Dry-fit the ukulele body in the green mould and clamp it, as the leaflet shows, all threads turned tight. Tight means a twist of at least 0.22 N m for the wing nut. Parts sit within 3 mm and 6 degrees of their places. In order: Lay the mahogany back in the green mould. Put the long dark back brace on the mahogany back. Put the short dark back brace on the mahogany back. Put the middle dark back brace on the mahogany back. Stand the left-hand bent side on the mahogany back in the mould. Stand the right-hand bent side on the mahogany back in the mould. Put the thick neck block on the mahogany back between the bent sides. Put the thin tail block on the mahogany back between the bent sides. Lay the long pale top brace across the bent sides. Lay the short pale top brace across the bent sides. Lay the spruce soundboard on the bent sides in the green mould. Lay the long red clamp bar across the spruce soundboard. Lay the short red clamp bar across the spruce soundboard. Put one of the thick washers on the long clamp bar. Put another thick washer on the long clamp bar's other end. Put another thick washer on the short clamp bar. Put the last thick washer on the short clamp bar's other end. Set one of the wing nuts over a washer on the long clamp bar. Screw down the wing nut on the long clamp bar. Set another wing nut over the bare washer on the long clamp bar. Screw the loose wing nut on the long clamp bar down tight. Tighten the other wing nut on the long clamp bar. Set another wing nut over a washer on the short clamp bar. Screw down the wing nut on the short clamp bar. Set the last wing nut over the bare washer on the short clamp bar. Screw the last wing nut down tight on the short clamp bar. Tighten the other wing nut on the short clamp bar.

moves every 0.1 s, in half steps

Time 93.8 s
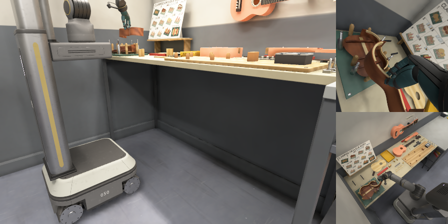C519 R425476624493600496541507591003t512532605i518547606m503548605e371403546

R404522605501502506500
R404526603
R406528599501502503500
R419526586501502503500
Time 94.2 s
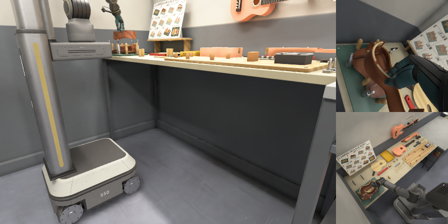C519 R411479639491599496542508591003t512532605i518547606m503548605e363412555

R436522569501502503500
R460514541
R480506521
hold
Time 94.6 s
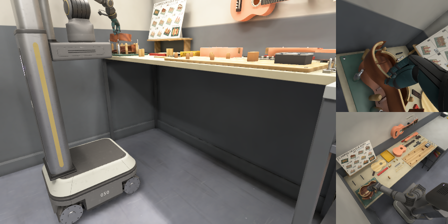C519 R401483650490599496543508590003t512532605i518547606m503548605e360418560

R502498501502500501500
R503498499
hold
R503502499t502509497m500498499
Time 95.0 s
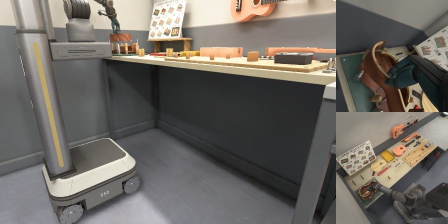C519 R400483651489599496543508590003t512532605i518547606m503548605e360418560

R502508501
R502514501
R502520501
R500522500
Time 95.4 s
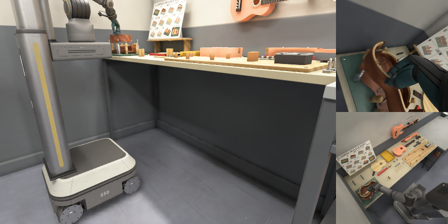C519 R400485651489599496543508590003t512532605i518547606m503548605e360418561

R501522498
R501520498501502498500
R501516498505502496500
R498516496507500493500
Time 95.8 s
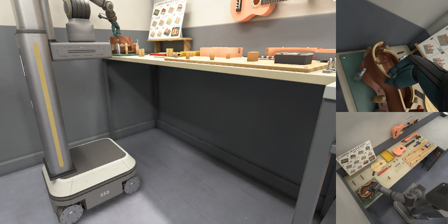C519 R400489651490599497543507590003t512532605i518547606m503548605e360419561

R496520495510500487500
R495528492511500486500
R495538492511500486500
R497546493
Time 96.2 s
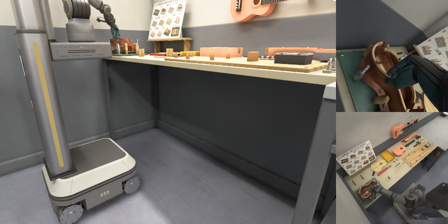C519 R400493650497600503543499590003t512532605i518547606m503548605e357420560

R498550496506500494500
R501548498
R501542498
R501530498
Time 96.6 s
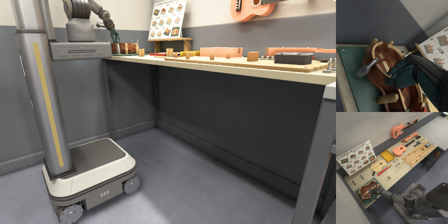C519 R399501650500600505543495590003t512532605i518547606m503548605e357421561

hold
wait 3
Rt500504499i500497499m500499500
Rt500499500i500499500m500499500
Ri500501500m500501500
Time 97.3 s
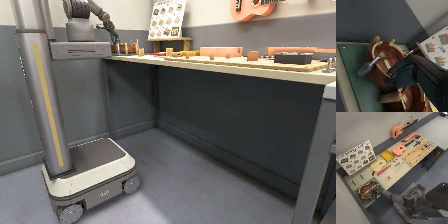C519 R399503650500600505543495590004t512531605i518548606m503548606e358421561

Rt500499500i500502500m500502500
Rt500498500i500503500m500503500
Rt500497500i500503500m500503500
Rt501493500i500507500m500507500
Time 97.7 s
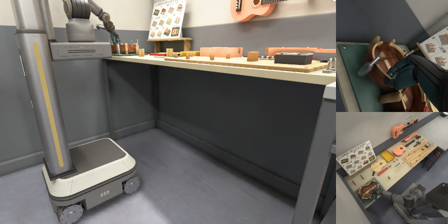C519 R399503650500600505543495590009t512529605i518550606m503551605e358421561

Rm500505500
hold
hold
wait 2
R503492499
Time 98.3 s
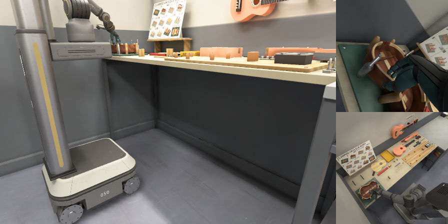C519 R399503650500600505543495590021t513523605i518556606m503556606e358421561

R503476499
R503454499
R503432499
R501424498
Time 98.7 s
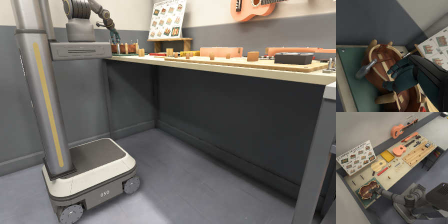C519 R399497650500600505543495590021t513523605i518556606m503556606e357420560

R501428498
R501446498
R503468499
R503486499
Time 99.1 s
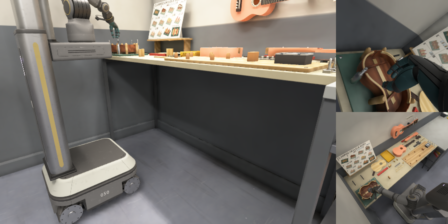C519 R399488650500600505543495590021t513523605i518556606m503556606e356418557

hold
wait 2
Rt500499500i500501500m501499499
Rt500492501i499509501m501493495
Rt499480501i497521501m501484481
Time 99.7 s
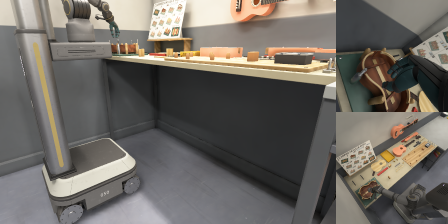C519 R399487650500600505543495590023t513521605i518559606m504554604e356418557

Rt500473499i496525499m501483468
Rt500474497i496523496m501489468
Rm501496480
Ri499507498
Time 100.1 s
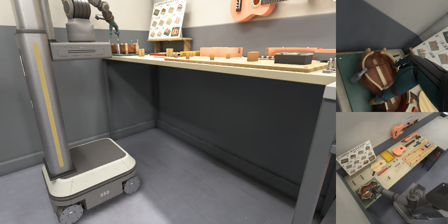C519 R399487650500600505543495590057t513492604i513587604m505536568e356418557

Rm500500495
hold
hold
R514488492m500500499
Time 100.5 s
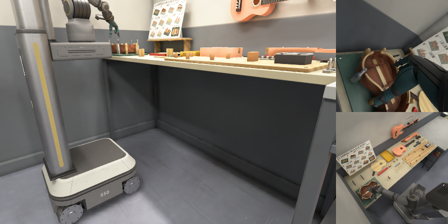C519 R399487650500600505543495590061t512489603i513589604m505536563e356418557

R536472480
R560452467
R579438455
R582436454
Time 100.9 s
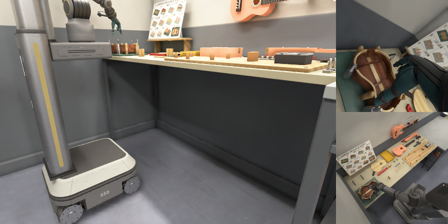C519 R407481646500600506543495590061t512489603i513589604m505536563e359413554

R573444458
R554460470
hold
hold
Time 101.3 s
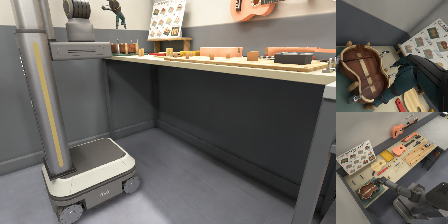C519 R416474640500600505543495590061t512489603i513589604m505536563e364408551

hold
hold
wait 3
R503490499501498498500
R506468499504494498500e501494491
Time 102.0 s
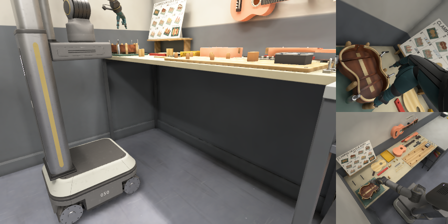C519 R416473640500600505543495590061t512489603i513589604m505536563e364408551

R510436499508486495500e508484479
R517398496514478492500e518474464
R528366489519470488500e532464449
R542342477524464484500e545456434
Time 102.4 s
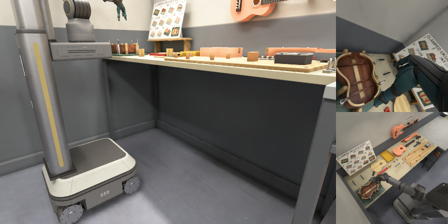C519 R419456640504599514531486594061t512489603i513589604m505536563e367405546

R564330462526460481500e562454426
R591334441528456477500e581454423
R620354424526456476500e599460423
R648390408525458475500e618470427
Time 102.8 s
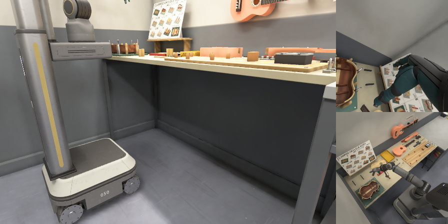C519 R434429631511595530504469595061t512489603i513589604m505536563e378397533

R671438401519460474500
R691486397514460469500
R698532397506458464500e644514469
R694576399499458460500e638528486
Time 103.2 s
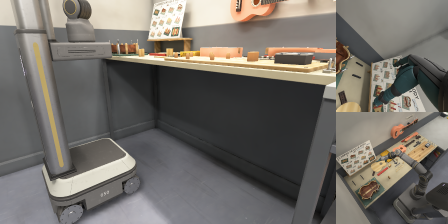C519 R464426614519589541477463590061t512489603i513589604m505536563e400396524

R678618406491456457500e631540505
R658648412486456458500e621550518
R633662418482456461500e605554527
R605662426477458465500e589556534
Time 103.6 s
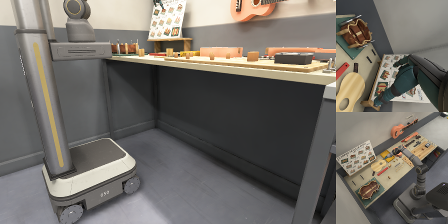C519 R489449600528587541448478583061t512489603i513589604m505536563e420403525

R580652434477460469500e574554536
R558632444478462475500e558550536
R539608456482466480500e544542532
R523580467485474486500e529530525
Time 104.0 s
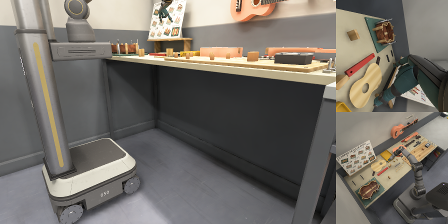C519 R498470591532587537430495571061t512489603i513589604m505536563e431411531

R514550478489484491500e516520517
hold
hold
hold
hold
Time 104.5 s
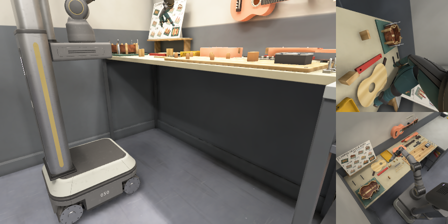C519 R499475589533588535427500568061t512489603i513589604m505536563e433414533

R500500500500500500500
hold
Rt500504501i500496501
R502522501t500511502i499488502
R506552501t500516501i499485501
R510590504t500508502i500492502m500500499
R513616506t500498500i501500500
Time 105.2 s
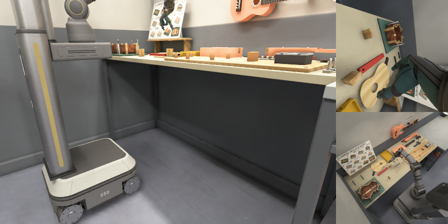C519 R500481589533588536427500568041t513502605i512576606m505536563e435416533

R511620505t500501499i500497499
R510604504t500502499i500499499
R506572501t500501499i500497499
R504540500t500503500i500499500m500500501
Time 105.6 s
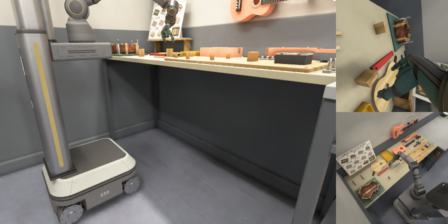C519 R502499590533588536426500568040t513502605i513574605m505536562e441423534

Rt501510500i501488500m500500499
Rt499500500i500500501m500500499
Rt499500500i500502500m500500501
R500498500500498500500t500498500m500500501
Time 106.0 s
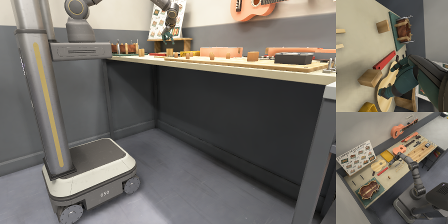C519 R502501590533588536427500568034t513506605i513570606m505536561e442424534

hold
hold
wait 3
R498500499
hold
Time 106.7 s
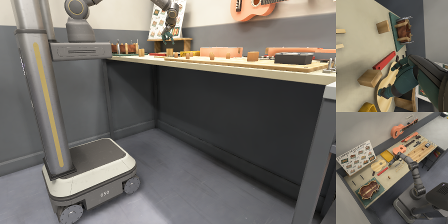C519 R502501590533588536426500567036t513506605i513573605m505536562e442424534

hold
hold
R502514501501504498500
R503530499
R503554499500504500500
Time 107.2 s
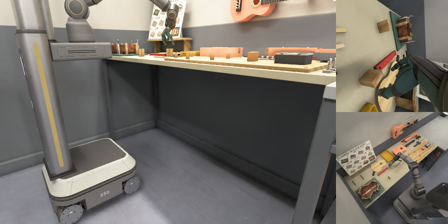C519 R502502590533587536427500568036t513506605i513573605m505536562e442425534

R501568498
R500564500500502500500
R500550500
R500530500
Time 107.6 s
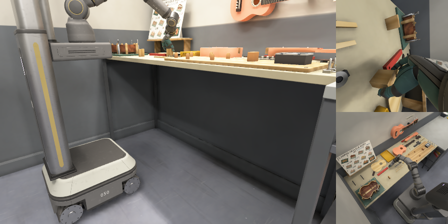C519 R502513590534587535428500569036t513506605i513573605m505536562e445429535

hold
hold
hold
hold
Rt500504500i500495500
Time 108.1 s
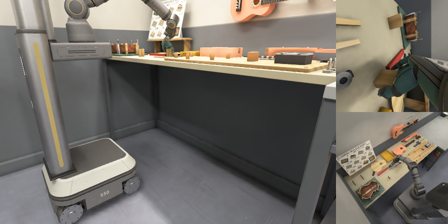C519 R502514590534587535428500569036t513506605i513573605m505536562e445430535

R501502498
Rt500504500i500495500
Rt500503500i500495500
Rt500504500i500495500
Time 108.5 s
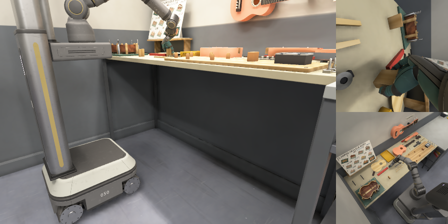C519 R502515590534587535428500569028t513511605i513566605m505536562e445430535

Ri500495500
Rt500504500i500501500
Rt499502500i500497500
Rt500506499i501492499m500500498
Rt500510498i501488498m500500497
hold
Rt501512498i501488498m500500497
hold
R500498500m500500497
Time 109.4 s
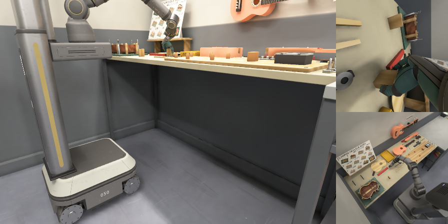C519 R502515590534587535428500569025t513512604i513564605m505537558e445430534

R500490500
R500480500t500510499i501490499m500500497
R500464500t500508499i501492499
R500458500m500500498
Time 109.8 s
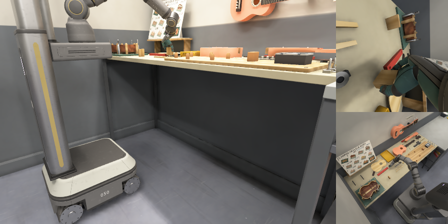C519 R502511590534587535428500569026t513512604i513564605m505537555e445429534

R500464500m500501498
hold
hold
hold
